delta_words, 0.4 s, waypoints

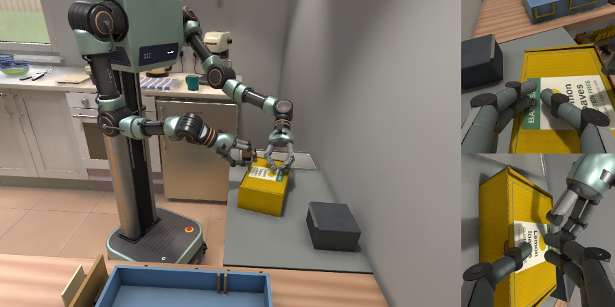R 85 437 801, 85 52 12, 53 -83 -15, 14, tips 0 -16 146, 12 15 147, -12 15 146. L 180 452 785, -15 57 -81, -94 18 30, 7, tips 0 11 145, 12 -10 146, -12 -16 149. Base. Camera 562, 2 46 89, 100 -4 0

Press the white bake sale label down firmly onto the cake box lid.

R right 65 up 6 near 17 tipnear 8 ccw 8 tipleft 9 open 1t500500500i500500500m500500500 L right 16 down 1 away 50 close 3t500500500i500499500m500506498 B500500500
